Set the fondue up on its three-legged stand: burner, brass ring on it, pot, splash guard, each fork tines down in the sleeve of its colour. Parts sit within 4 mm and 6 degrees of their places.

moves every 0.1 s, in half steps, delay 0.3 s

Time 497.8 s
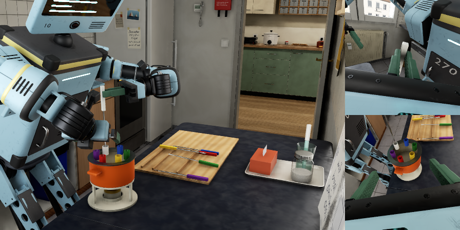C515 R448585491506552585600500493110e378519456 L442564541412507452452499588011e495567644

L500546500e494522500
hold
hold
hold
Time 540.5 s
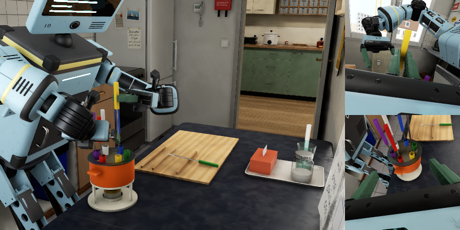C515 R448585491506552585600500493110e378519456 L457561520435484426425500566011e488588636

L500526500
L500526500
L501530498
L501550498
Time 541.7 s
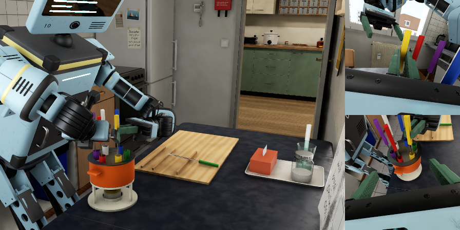C515 R448585491506552585600500493110e378519456 L457588520435485426425499566011e480603637

L499500497
L499502497
L498506499
L500506500
L500504500
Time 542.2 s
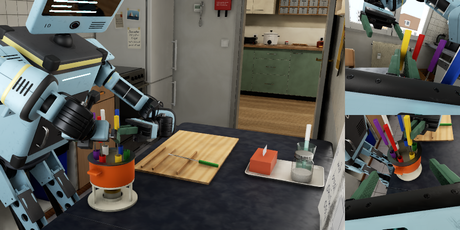C515 R448585491506552585600500493110e378519456 L457588520435485426425499566011e480602636

L500502500503500499500
hold
hold
L500502500500500500512
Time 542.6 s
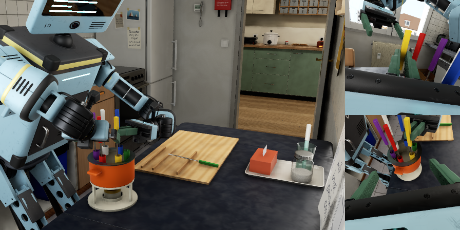C515 R448585491506552585600500493110e378519456 L456588520435485426425499566011e480603636

hold
hold
hold
hold
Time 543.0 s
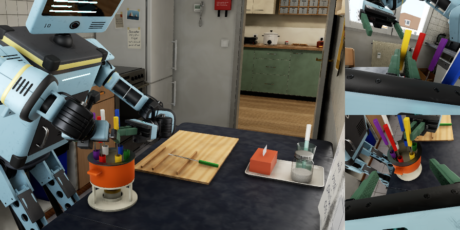C515 R448585491506552585600500493110e378519456 L456589520435486426425499566017e480603636

hold
L517496518
L536494539504496501500e517486541
L557498558518486503500e528470578
L575506569531474508500e531454604
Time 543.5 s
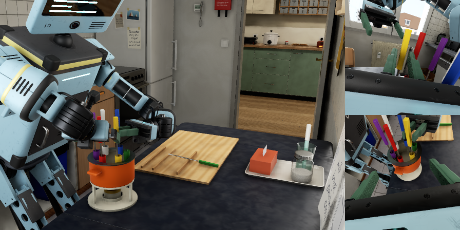C515 R448585491506552585600500493110e378519456 L456589520434486426425499566023e480603636

L586522575539466510500e528438613
L586538573545462510500
L585548569551460512500
L583550564551458512500
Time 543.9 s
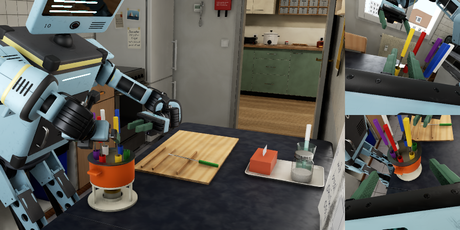C515 R448584491506552585600499493110e378519456 L471589533446497416417486554023e485596652

L579548562551458512500
L575548563551458512500e510388535
L571546562549460511500e506390521
L566544558545462512500e504392499
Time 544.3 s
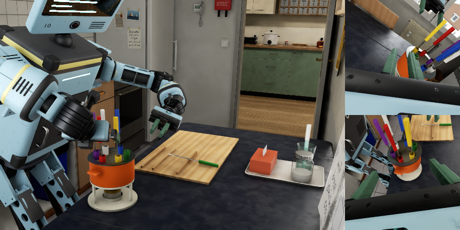C515 R448585491507552585600500493110e378519456 L489600548473527407408464516023e489577673

L566542558546462512500e503380478
L566544563548460513500e501388465
L572548571551458512500e498424466
L575546574553456512500e501468475
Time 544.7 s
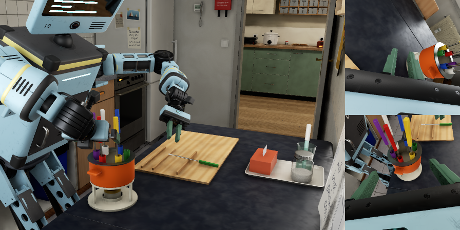C515 R448584492506552585600499493110e378519456 L504610562496557418413458475023e491553678

L578550581555454513500e507504483
L581548584553456512500e510524480
Re499506497 L578554585551458512500e513530471
L574552584549460511500e513534464
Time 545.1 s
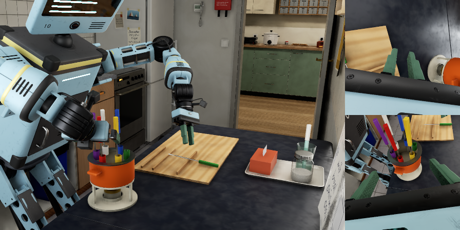C515 R448585491506552585600500493110e378519456 L520620578511584446431468435023e491537672

L566538571539468510500e512526460
L547540557529478509500e508522467
L529526536517486505500
L513506512
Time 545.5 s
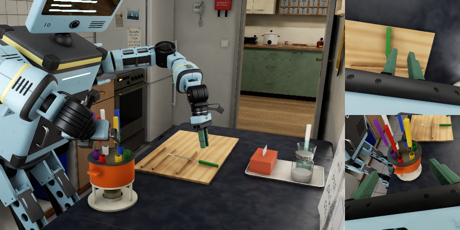C515 R448584491507552585600499493110e377519456 L537630597515598484457492410023e493543667

hold
hold
L500500500
L504512493
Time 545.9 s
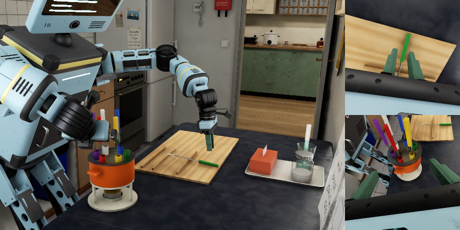C515 R448585491506552585600500493110e378519456 L542634603512599495465500406023e495546662

L508534482500502500500
L510550476
L507554483
L504550493
L502542501
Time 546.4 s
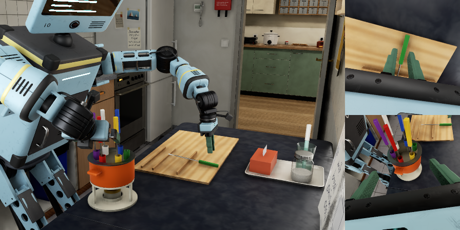C515 R448585492506552585600499493110e378519456 L543638601512599495464500407023e495549659

L500528500
L500512500
hold
hold
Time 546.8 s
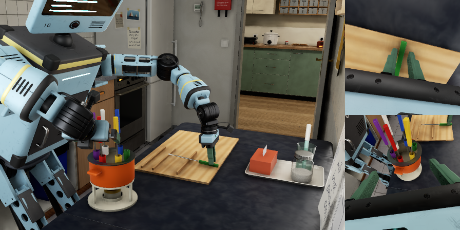C515 R448585491506552585600500493110e378519456 L544648599512599495464500407023e496556655

hold
hold
L500500500501500498483
hold
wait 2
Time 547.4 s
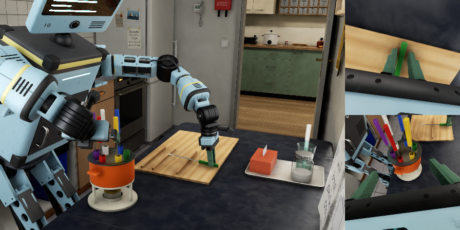C515 R448585491506552585600500493110e378519456 L544650599512599495464500407023e496557654

hold
hold
L497476495496502501500
L495448488492506500500
L489420474484512497500
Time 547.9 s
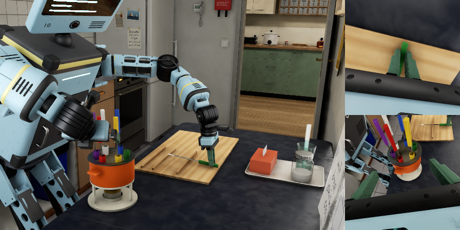C515 R448585491506552585600500493110e378519456 L544650599513599496464500407011e496557654

L479406454476518495500
L471400439471522493500e493458536
L463406430469526492500e493466529
Re503494503 L457412424467528492500e494478527
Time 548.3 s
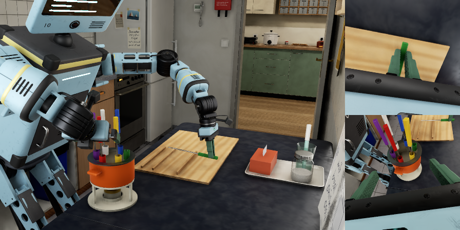C515 R448585491506552585600500493110e378519456 L543637595514598486458493410011e495551659

L450414419464528493500e493484523
L446418418463528493500
L440422423461530492500
L437414426459532491500
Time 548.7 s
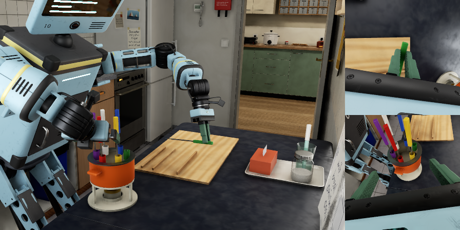C515 R448584491507552585600499493110e378519456 L534616579515590460440476424011e493544666

L433412431457532491500
L429412438457534491500
L425410445455536490500
L423410453453538490500
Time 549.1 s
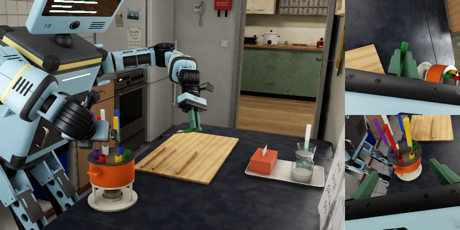C515 R448585491506552585600500493110e378519457 L521598562508573432423461449011e492543671

L418410460449540488500
L415414465447540490500
L415420471447542490500
L415432478447542488500
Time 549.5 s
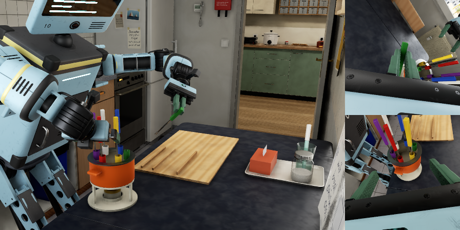C515 R448585491506552585600500493110e378519457 L504578550491546411411457487011e492551674

L417442483447542488500
L419456483447542490500
L422468480447542490500
L425484470450538491500
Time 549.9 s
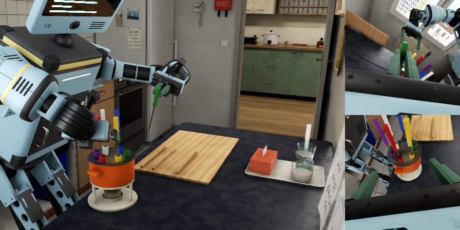C515 R448585491506552585600500493110e378519457 L486561544465511407410470530011e492570670

L435496459461530492500
L454504459476518495500
L475504465
L491504481
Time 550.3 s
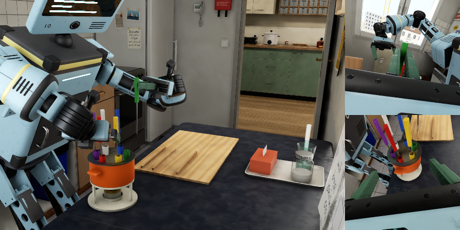C515 R448585491506552585600500493110e378519457 L469555538439481423422495563011e487592653

hold
hold
hold
L496508501499500502500
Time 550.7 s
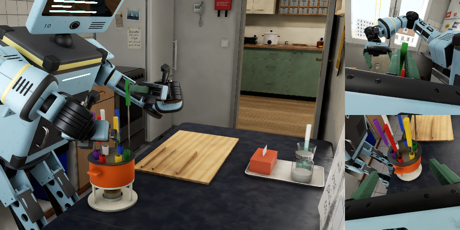C515 R448585491506552585600500493110e378519457 L465555532435477427426500567011e485597642

L493514502501500504500
L493522502
L498526499499500502500
L501528498
L500532500e494510505
